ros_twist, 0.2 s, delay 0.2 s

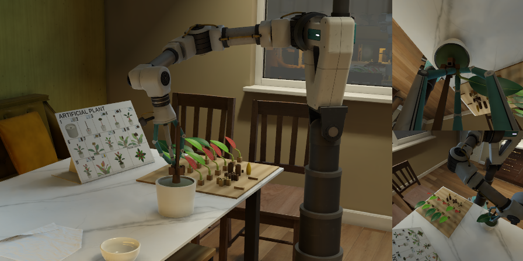R 494 -104 177, -20 -9 -98, -4 -99 10, 11, tips 0 -11 199, 11 6 200, -10 6 199. Base. Camera 656 1736 698, -13 -97 -22, -99 13 1

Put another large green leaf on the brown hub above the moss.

twist: {linear: {x: 0.010, y: -0.002, z: 0.042}, angular: {x: 0.00, y: 0.00, z: 0.00}}
gripper: {position: 0.012}
thumb: {thumb_x: 0.000, thumb_y: 0.000, thumb_z: 0.000}
index: {index_x: 0.000, index_y: 0.000, index_z: 0.000}
middle: {middle_x: 0.000, middle_y: 0.000, middle_z: 0.000}
cmd_vel: {linear: {x: 0.000, y: 0.000}, angular: {z: 0.00}}
